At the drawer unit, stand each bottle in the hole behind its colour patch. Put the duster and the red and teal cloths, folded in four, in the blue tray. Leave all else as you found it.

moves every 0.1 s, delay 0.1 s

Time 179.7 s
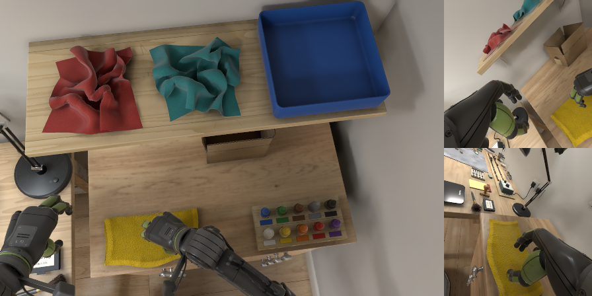C571 R463747272492599491414498551048t515515624i524578625m506578625r490540566l478539560e545730226 L419695276498599514490514401048t515485624i524422625m506422625r491459566l479461560e354676209

R495498491503484499500 L501460502502502501500
R495498491503484499500 L501460503502502501500
R495498491503485499500 L502461502502502500500
R495498491503484499500 L502461502502503500500
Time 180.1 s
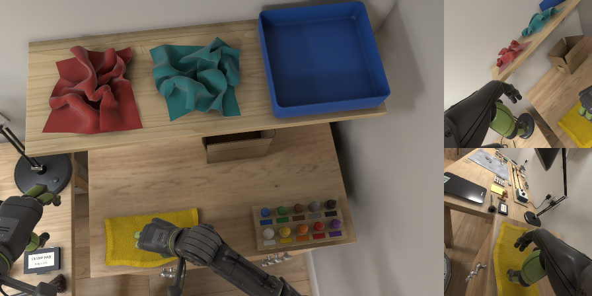C571 R460746269496600495404498529048t515515624i524578625m506578625r490540566l478539560e544728229 L419678277498599517487516402048t515485624i524422625m506422625r491459566l479461560e356669212

R495498491502484499500 L501461502
R496498491502485498500 L501463502501502501500
R496498492503486498500 L502465502502502501500
R496498493502488499500 L502471501502502500500
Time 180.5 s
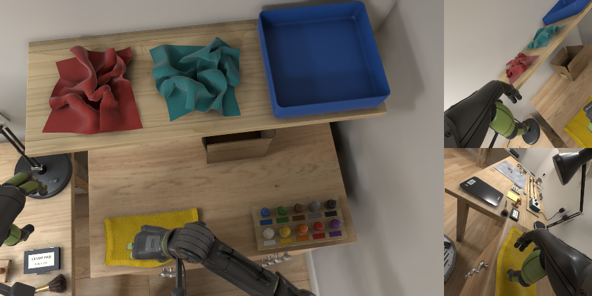C571 R458746266499600498400499506048t515515624i524578625m506578625r490540566l478539560e543726232 L420662279498598519483518403048t515485624i524422625m506422625r491459566l479461560e359661216

R497498494501491500500 L501476501e504487502
R498498495501494500500 L501483500501501500500
R499499496501496500500 L501489499
L501494499
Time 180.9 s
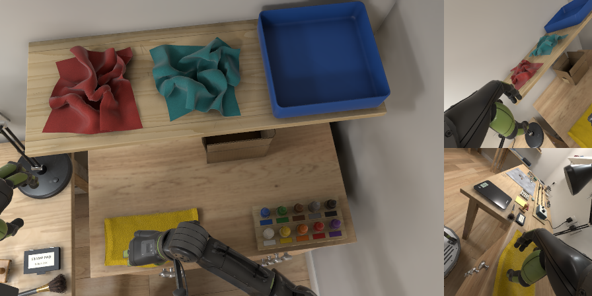C571 R457746264500600500400500494048t515515624i524578625m506578625r490540566l478539560e541725234 L420653280499598520481520404048t515485624i524422625m506422625r491459566l479461560e361655217

R501499499500499500500
hold
hold
hold
B507497504
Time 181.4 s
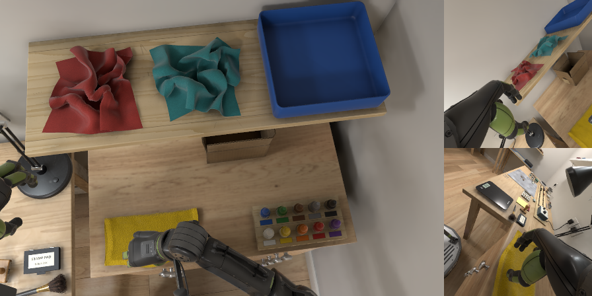C571 R457746263500600500400500492048t515515624i524578625m506578625r490540566l478539560e541724234 L420652280499598520481520404048t515485624i524422625m506422625r491459566l479461560e362655217

B519492511
B529488518
B531487519
B525490515
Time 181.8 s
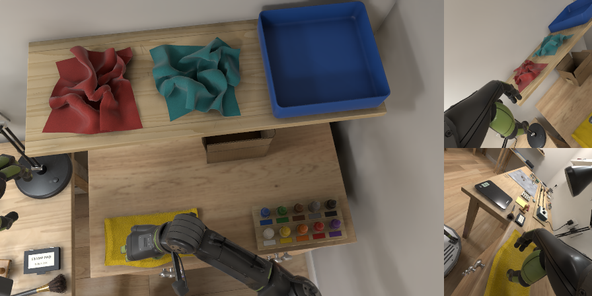C571 R455745269500600501401500489048t515515624i524578625m506578625r490540566l478539560e541724243 L418652284498598521484521403048t515485624i524422625m506422625r491459566l479461560e362655221

B513495507
hold
hold
hold
